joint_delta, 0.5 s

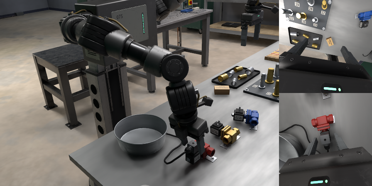R joints 100 22 -127 64 -50 32 -129, 658 -243 72, 1 26 -97, 100 -2 0, 56. L joints 130 33 -130 93 -72 32 144, 552 329 266, 0 0 -100, 0 -100 0, 110. Torso joints 703. Base. Camera 1058 -805 602, -67 60 -44, 69 72 -8

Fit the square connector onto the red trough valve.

R565505504523457533505500
